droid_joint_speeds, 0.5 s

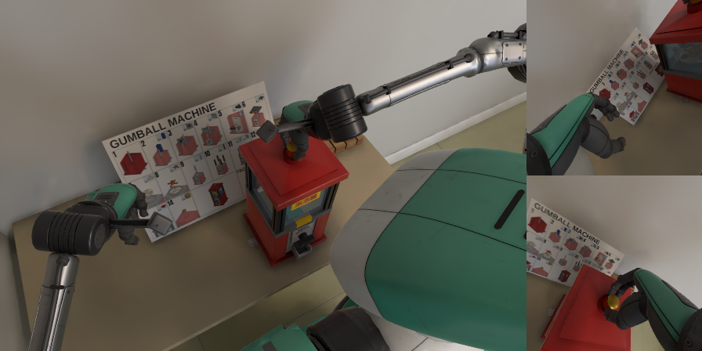R joints 151 29 -105 120 98 -84 99, 412 -26 356, 0 1 -100, 97 -23 0, 21, tips 15 29 124, 24 66 125, 6 65 125, -10 41 58, -21 41 52. L joints 113 92 -78 125 98 -73 10, 430 299 315, 1 0 -100, -90 43 -1, 39, tips 14 -20 124, 24 -74 126, 7 -74 126, -10 -40 66, -21 -39 59. Torso joints 206. Base. Camera 58 255 925, 48 -29 -83, -50 -86 1

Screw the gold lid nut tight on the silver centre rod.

[0.00, -0.62, -0.20, -0.70, 0.67, -0.70, 1.38, 0.94, -0.001, 0.009, -0.002, 0.000, -0.005, -0.001, 0.000, -0.003, -0.001, 0.001, 0.002, -0.002, -0.002, 0.003, -0.004, 0.00, 0.00, 0.00, 0.00, 0.00, 0.00, 0.01, 0.60, 0.000, 0.000, 0.000, 0.000, 0.000, 0.000, 0.000, 0.000, 0.000, 0.000, 0.000, 0.000, 0.000, 0.000, 0.000, -0.001, 0.000, 0.000, 0.000]
